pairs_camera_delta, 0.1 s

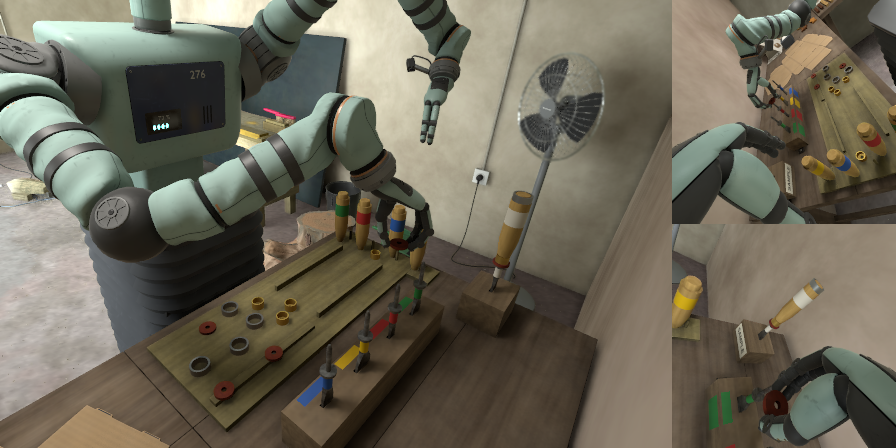R 97 27 586, -6 88 47, 100 4 4, 25, tips 13 21 105, 20 58 105, 5 59 105. L 200 -199 824, -5 88 48, 25 -45 85, 81, tips 13 10 103, 20 -89 104, 5 -89 105. Base. Camera 491, 5 -87 -48

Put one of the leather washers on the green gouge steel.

R: position x=+35 y=+8 z=+1 rotation rx=-0.1 ry=+0.3 rz=-0.5 grip=-4 thumb thumb_x=+0 thumb_y=+3 thumb_z=-1 index index_x=+0 index_y=-1 index_z=+0 middle middle_x=+0 middle_y=-1 middle_z=+0 | L: position x=+0 y=+0 z=+0 thumb thumb_x=+0 thumb_y=+0 thumb_z=+0 index index_x=+0 index_y=+0 index_z=+0 | base forward=+0 left=+0 turn_left=+0.0
